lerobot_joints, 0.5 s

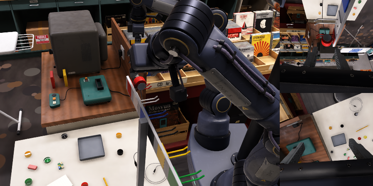R joints -15 8 -26 66 -17 102 -15, 401 -382 541, 0 0 -100, 0 100 0, 110. L joints -19 10 2 44 13 105 -52, 408 135 737, 23 -63 -74, 96 26 8, 41. Torso joints 569. Base. Camera 445 637 1052, -5 -80 -60, -100 4 3
{"right_j1.pos": -15.3, "right_j2.pos": 7.8, "right_j3.pos": -26.1, "right_j4.pos": 66.4, "right_j5.pos": -16.7, "right_j6.pos": 102.3, "right_j7.pos": -14.7, "right_grip.pos": 100, "left_j1.pos": -19.0, "left_j2.pos": 10.3, "left_j3.pos": 2.2, "left_j4.pos": 43.6, "left_j5.pos": 13.4, "left_j6.pos": 105.1, "left_j7.pos": -52.4, "left_grip.pos": 37, "t1.pos": 569.2, "forward.pos": 0.0, "left.pos": 0.0, "turn_left.pos": 0.0}

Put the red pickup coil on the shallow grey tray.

{"right_j1.pos": -15.3, "right_j2.pos": 7.8, "right_j3.pos": -26.1, "right_j4.pos": 66.4, "right_j5.pos": -16.7, "right_j6.pos": 102.3, "right_j7.pos": -14.7, "right_grip.pos": 100, "left_j1.pos": -19.1, "left_j2.pos": 9.3, "left_j3.pos": 2.3, "left_j4.pos": 47.9, "left_j5.pos": 13.2, "left_j6.pos": 102.0, "left_j7.pos": -53.0, "left_grip.pos": 37, "t1.pos": 569.2, "forward.pos": 0.1, "left.pos": 0.3, "turn_left.pos": 0.0}
